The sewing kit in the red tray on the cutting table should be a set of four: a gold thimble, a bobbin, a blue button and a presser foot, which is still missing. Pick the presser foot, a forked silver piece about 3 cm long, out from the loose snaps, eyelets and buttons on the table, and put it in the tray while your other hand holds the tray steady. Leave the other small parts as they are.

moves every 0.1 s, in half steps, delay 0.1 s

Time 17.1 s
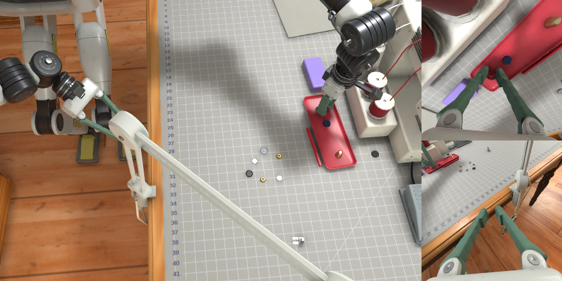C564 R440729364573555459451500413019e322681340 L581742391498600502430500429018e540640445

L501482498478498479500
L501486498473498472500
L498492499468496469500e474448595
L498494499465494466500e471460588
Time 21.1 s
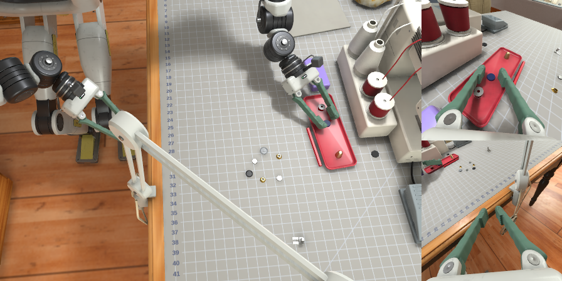C564 R440729364573555459451500413019e322681340 L583740379557541429422500437033e538638461

L500504500500500500500
L500504500500500500490
L500504500500500500490
L500504500500500500490
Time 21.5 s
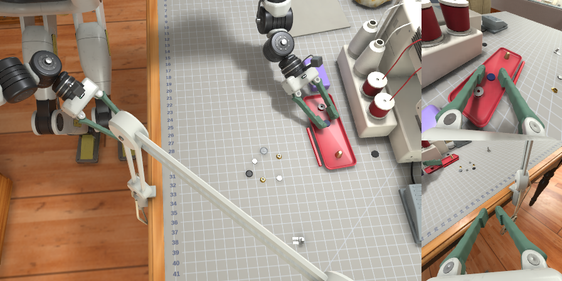C564 R440729364573555459451500413019e322681340 L582740379557540429422500437031e538638460

L500504500500500500490
hold
L500504500502500501495
hold
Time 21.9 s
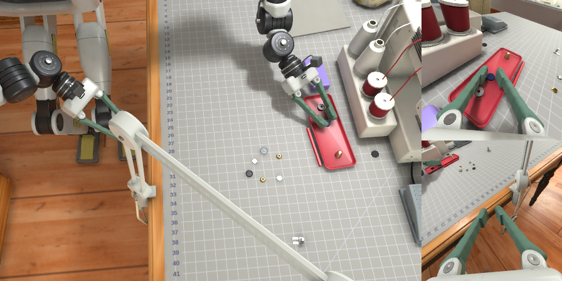C564 R440729364573555459451500413019e322681340 L582740379557540429422500437020e538639460

hold
L500492500502506501500
L500482500506512502500
L500480500512524504500
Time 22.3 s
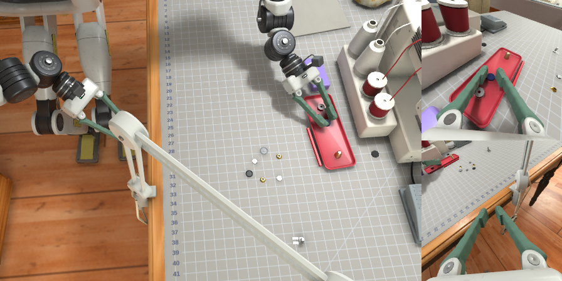C564 R440729364573555459451500413019e322681340 L582738379554542427419501441020e537636463

L497486500516534505500
L497490500519542504500
L497494500522544507500
L498498503526544509500
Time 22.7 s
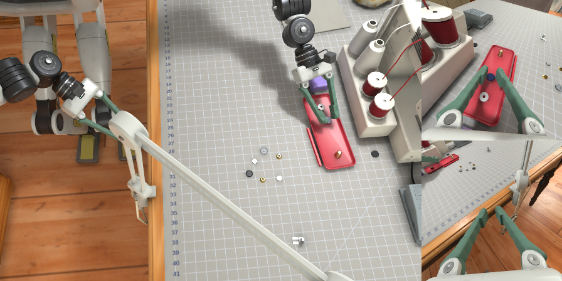C564 R440729364573555459451500413019e322681340 L582736379534552422407504463020e535629467

L496500505530542507500
L498500503535538506500
L496502502541530506500
L496504502544524505500
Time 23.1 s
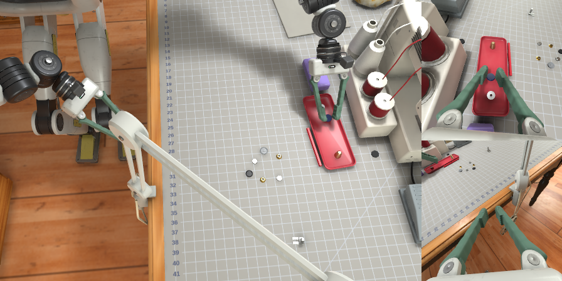C564 R440729364573555459451500413019e322681340 L582736379508571430400504492020e535623465

L498506503548518503500
L499506504546512502500
L498506503543508500500
L500506503538506499500
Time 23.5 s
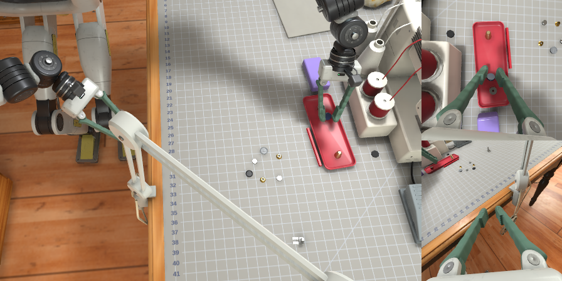C564 R440729364573555459451500413019e322681340 L581737380499592460400501506020e536617452

L500506503534504498500e509516454
L499504502528502499500
L499502502528502499500e510530460
L500502503526502499500
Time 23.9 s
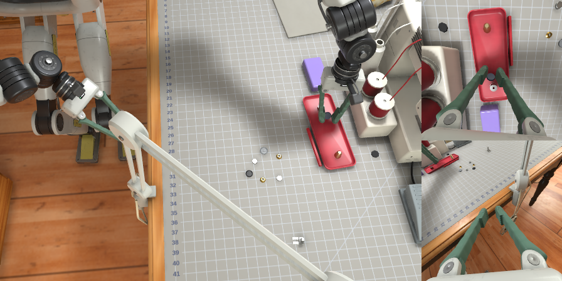C564 R440729364573555459451500413019e322681341 L581738380499598482400500509020e538621443

L502504501520502497500
L502504501517500498500
L499500502516500499500
L499500502516500499500e502518471
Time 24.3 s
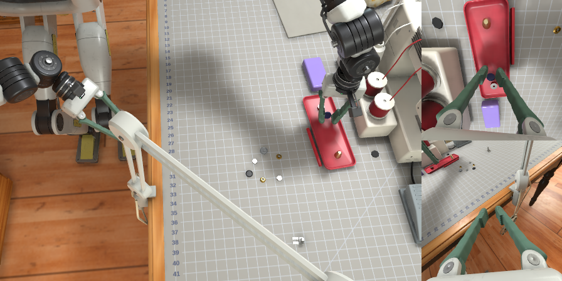C564 R440729364573555459451500413019e322681340 L581739381500600494400500509020e539625437

L500500503514500498500
L500502503514500498500
L500500497510500500500
L498502496
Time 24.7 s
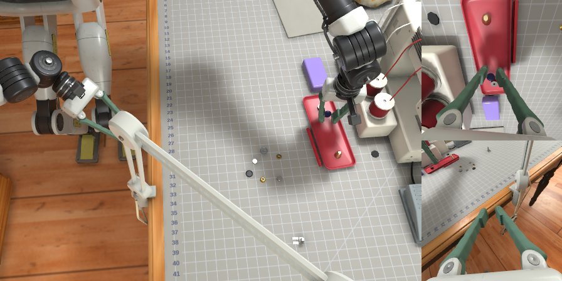C564 R440729364573555459451500413019e322681340 L581739382500600505400500509020e539627429

hold
L500500500
hold
L500502500
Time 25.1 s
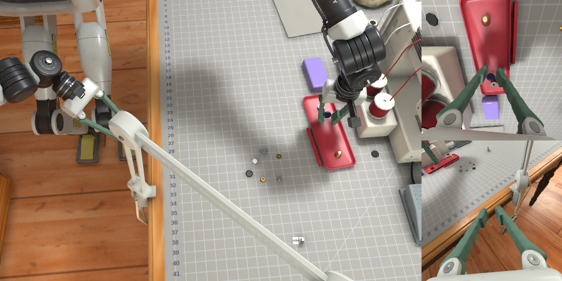C564 R440729364573555459451500413019e322681340 L581739381500600505400500509020e538626427

L500504500
L500506500
L500508500500500500510
L500508500
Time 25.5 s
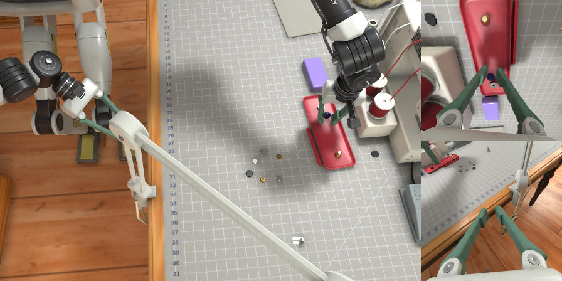C564 R440729364573555459451500413019e322681340 L581740381500600505400500509020e538626427

L500508500
L500506500
L501504498
L500502497498500499490
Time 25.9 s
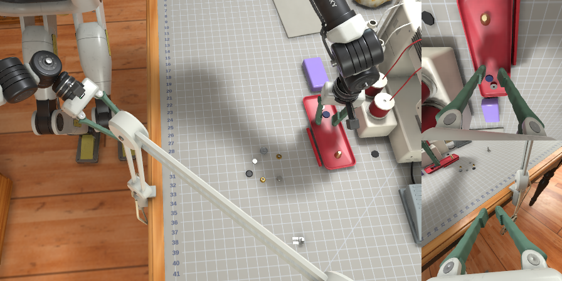C564 R440729364573555459451500413019e322681340 L581741381500600505400500509030e539627426

L499502494
L499500494500500500500
L499500494
L498500493
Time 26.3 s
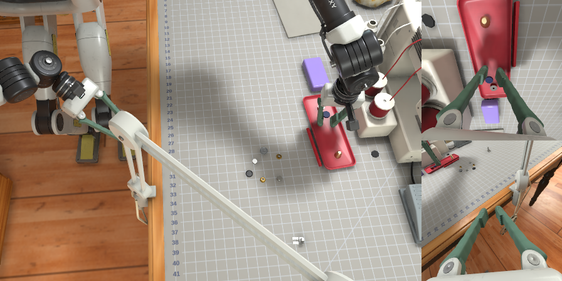C564 R440729364573555459451500413019e322681340 L581742380500600505400500509020e538627425

L499500494
L501500496
L500500497
hold
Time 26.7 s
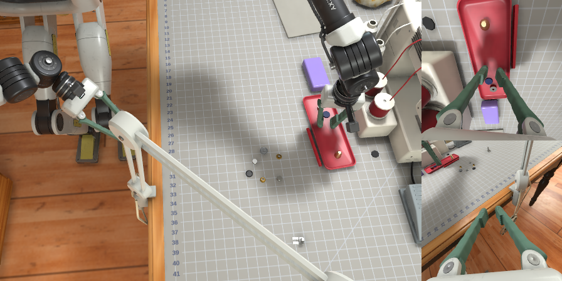C564 R440729364573555459451500413019e322681340 L581742379500600505400500509020e538627424

hold
L500498500500500500512
L502484501498496499500
L502472501496494499500
L500476503491490498500
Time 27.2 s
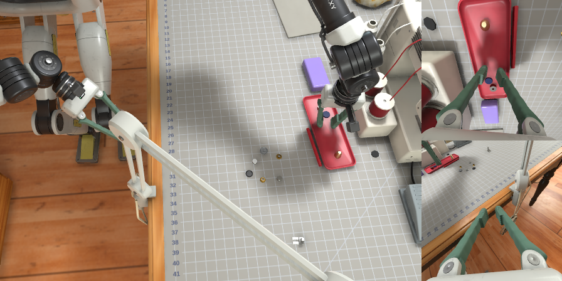C564 R440729364573555459451500413019e322681340 L581740379501600505400500508027e538626425

L500488503491488498500e504504541
L499496504491486498500e502498534
L500494503491486498500
L500494503488486499500e499488534
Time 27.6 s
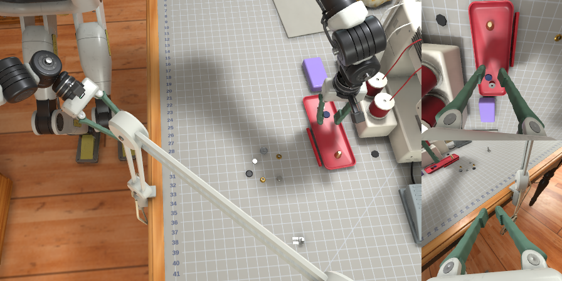C564 R440729364573555459451500413019e322681340 L581737380502600497400502498032e539626436

L502496504487482498500
L501496506485478496500e492464534
L501496506482478497500
L502496507480478497500e486454535
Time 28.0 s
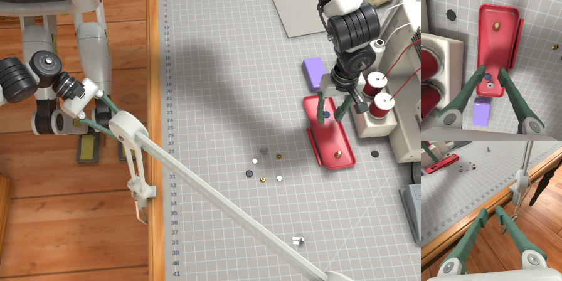C564 R440729364573555459451500413019e322681340 L581736380505599489401503486032e538622441

L502498507474476495500e483452540
L503498510469474492500
L501498508462476487500
L504498508459480484500
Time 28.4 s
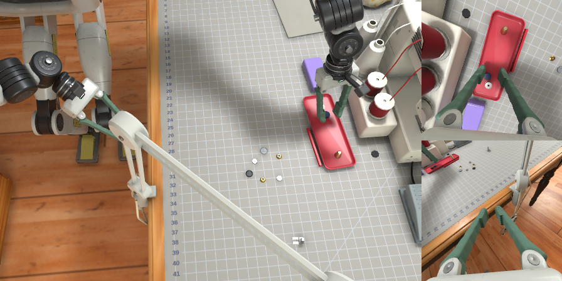C564 R440729364573555459451500413019e322682340 L582735382513595472405503468032e535613450

L503500510456484485500
L503500510456486482500
L503500510456488479500
L504500508457490480500
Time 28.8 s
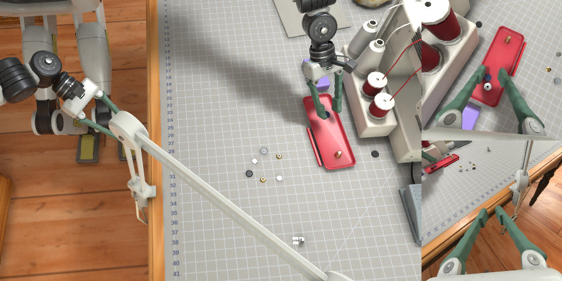C564 R440729364573555459451500413019e322682340 L582735384531577445412502453032e532613464

L504500508460494480500
L504500508464496481500
L504498505471496486500
L502498504478498489500
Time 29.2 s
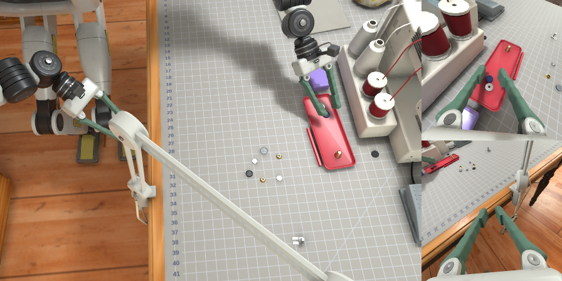C564 R440729364573555459451500413019e322682341 L583735386542557430414501449032e534621465

L502500501488498493500
L500500500495500496500
hold
hold
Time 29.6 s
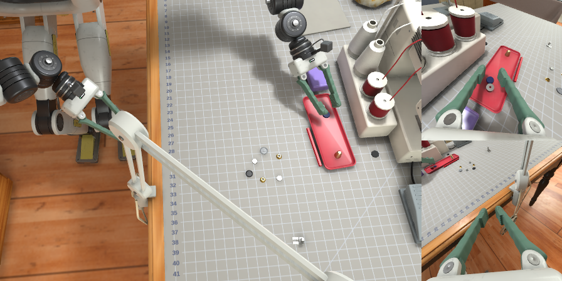C564 R440729364573555459451500413019e322682341 L583735386546547425415500447032e536627463

hold
hold
L500502500
L501502498
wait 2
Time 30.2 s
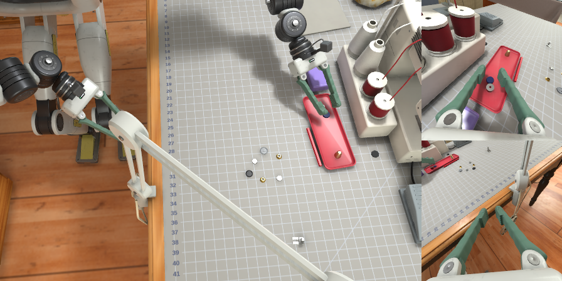C564 R440729364573555459451500413019e322682341 L583735386546547425415500448032e536627463

hold
L500512500500494500500
L500522500500488500500
L500526497500490500500
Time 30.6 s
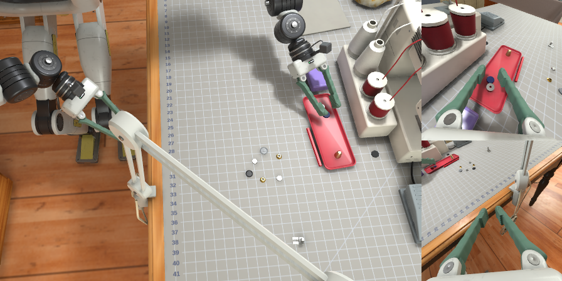C564 R440729364573555459451500413019e322682341 L583737386549547427417500444032e537629462

L501522498
L500514500500498500500
hold
hold
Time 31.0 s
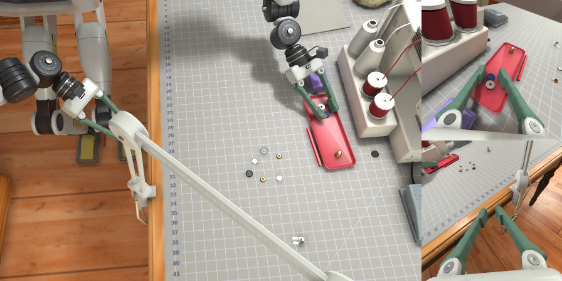C564 R440729364573555459451500413019e322682341 L583740386551547428418500442032e537632460

L500504500500500500490
L500504500500500500490
L500504500502500501490
L500504500502500501490
L500504500500500500494
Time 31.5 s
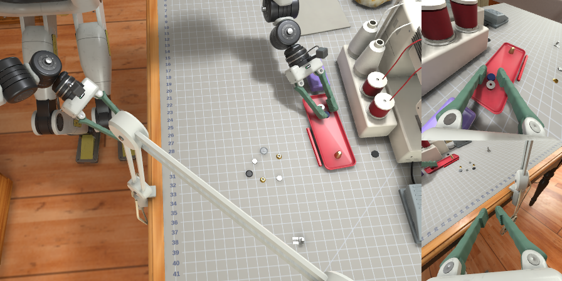C564 R440729364573555459451500413019e322682341 L583740386551547428419500442021e537632460

hold
hold
L499504502502500501495
hold
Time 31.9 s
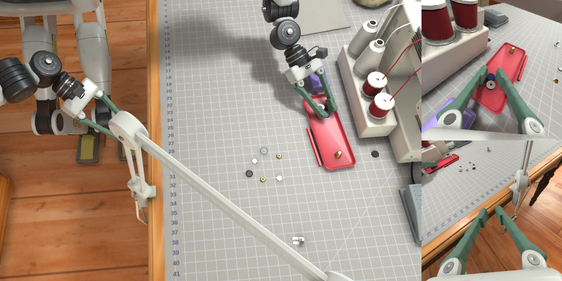C564 R440729364573555459451500413019e322682341 L583740386551546428419500442020e538632460

hold
L501488496
L501474488
L501468468
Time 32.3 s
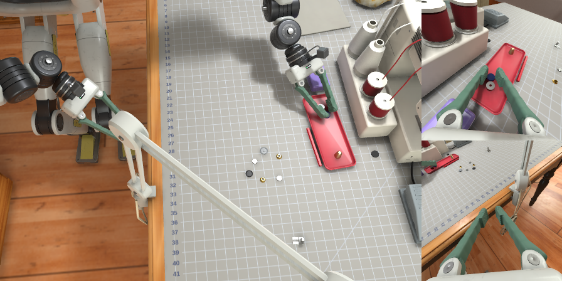C564 R440729364573555459451500413019e322682341 L583738385551547428419500442015e537631460

L502476451e496490512
L500488463
hold
hold
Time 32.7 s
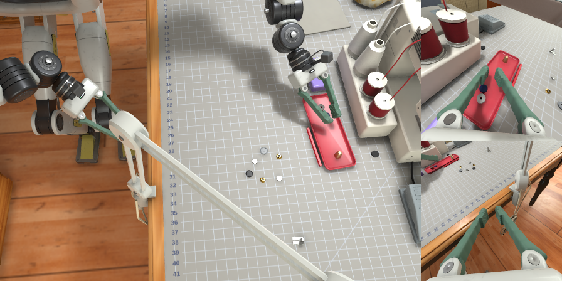C564 R440729364573555459451500413019e322681340 L584734378551547428419500442015e536628463

L500502517494504495515
L498508533487506490500
L496516535486506492500
L496522525489504494500
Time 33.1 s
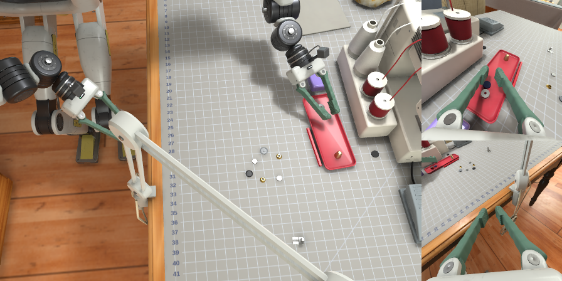C564 R440729364573555459451500413019e322681340 L583735382551541424417500444020e537631461

L498524513
L498522506
L499512502
L500504500
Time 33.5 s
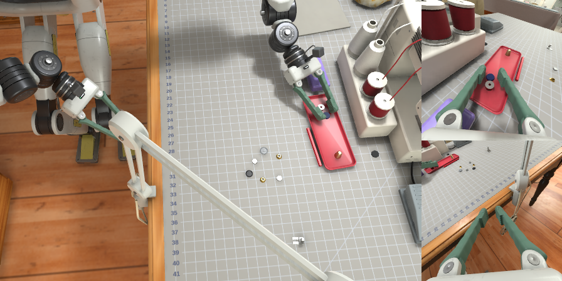C564 R440729364573555459451500413019e322681340 L583740385551537422416500445030e539639456

hold
L500504500500500500490
L500504500500500500490
L500504500500500500490
L500504500502500501490
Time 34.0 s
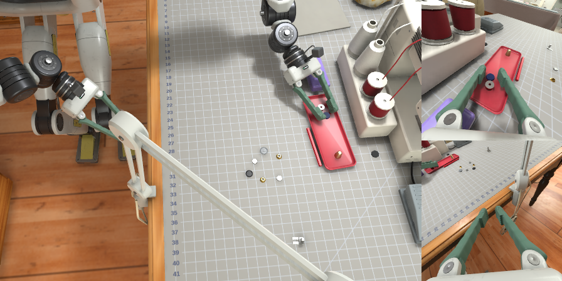C564 R440729364573555459451500413019e322681340 L583740385551537422416500445022e539639455

L498504499502500501496
hold
L498504499500500500495
hold
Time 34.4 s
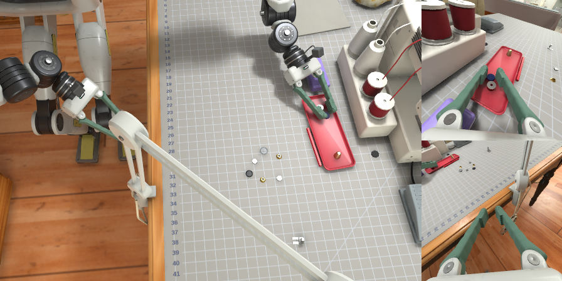C564 R440729364573555459451500413019e322681340 L583740385551537422416500445020e539639456

L500504500
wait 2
L500500500
L498494499
L502478491
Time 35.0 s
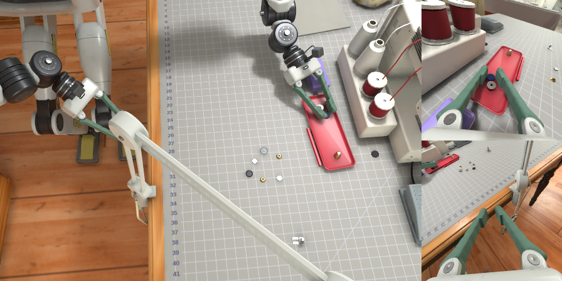C564 R440729364573555459451500413019e322681340 L583740385551537422416500445020e539639455

L504464478
L501468448
L502482421
L501492408
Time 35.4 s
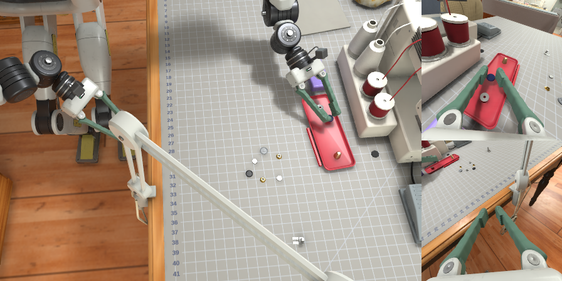C564 R440729364573555459451500413019e322681340 L583734377551537422416500445020e538634458

L502494411
L500494430
L499496452
L499498474
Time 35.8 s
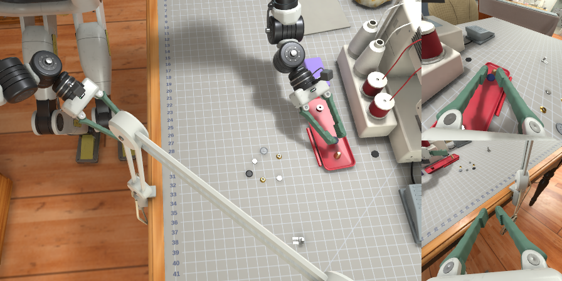C564 R440729364573555459451500413019e322681340 L584732359551537423416500445020e539637455

hold
L500500500
hold
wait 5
L506500492
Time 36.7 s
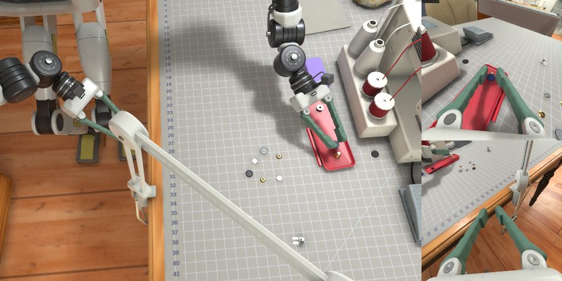C564 R440729364573555459451500413019e322681340 L584732358551537422416500445020e539637454

L510500480
L511502476
L510504480
L507506488
